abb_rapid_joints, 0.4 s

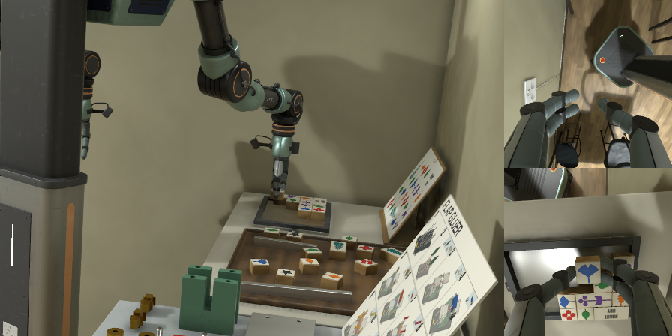R joints 26 -6 55 -6 -82 -24, 547 -180 60, 0 0 -100, 89 46 -1, 31, tips 0 -24 145, 12 24 146, -12 24 146. L joints -37 -3 129 -3 -93 33, 221 230 118, 0 0 -100, -82 -58 0, 25, tips 0 22 145, 12 -21 146, -12 -21 146. Torso joints 894. Base. Camera -1197 -1247 560, 81 54 -21, 57 -82 9
T_ROB_R: MoveAbsJ [26.3,-6.4,55.2,-5.9,-81.9,-23.9], vmax, fine, tool0;
T_ROB_R: g_MoveTo 30.7;
T_ROB_R: Set_thumb [0.0,-23.9,144.9];
T_ROB_R: Set_index [11.5,23.7,146.2];
T_ROB_R: Set_middle [-11.5,24.0,146.0];
T_ROB_L: MoveAbsJ [-36.6,-3.5,129.3,-3.0,-92.7,32.9], vmax, fine, tool0;
T_ROB_L: g_MoveTo 25.5;
T_ROB_L: Set_thumb [0.0,22.0,145.4];
T_ROB_L: Set_index [11.5,-20.6,146.3];
T_ROB_L: Set_middle [-11.5,-20.6,146.3];
Set_torso [893.6];
Set_base [0.0,0.0,0.0];

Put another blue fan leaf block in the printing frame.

T_ROB_R: MoveAbsJ [28.7,-5.7,46.7,-5.3,-75.5,-23.5], vmax, fine, tool0;
T_ROB_R: g_MoveTo 15.8;
T_ROB_R: Set_thumb [0.0,-12.2,141.1];
T_ROB_R: Set_index [11.5,14.1,143.7];
T_ROB_R: Set_middle [-11.5,15.1,143.6];
T_ROB_L: MoveAbsJ [-36.6,-3.4,129.3,-2.9,-92.8,33.0], vmax, fine, tool0;
T_ROB_L: g_MoveTo 26.0;
T_ROB_L: Set_thumb [0.0,22.8,144.9];
T_ROB_L: Set_index [11.5,-20.7,146.2];
T_ROB_L: Set_middle [-11.5,-20.7,146.2];
Set_base [-0.1,0.0,0.0];
